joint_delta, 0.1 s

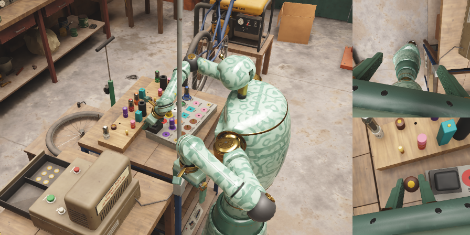R joints 103 17 -106 105 -150 97 74, 524 -46 128, 54 -8 -84, -16 -99 0, 29. L joints 84 126 -38 131 -118 153 -163, 152 452 334, 0 -1 -100, 90 -43 0, 110. Torso joints 347. Base. Camera -83 1302 1390, 24 -73 -64, -95 -31 0

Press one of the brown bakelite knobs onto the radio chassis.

R549495462585513580632472 L498501504499501501498500 T499 B500500500
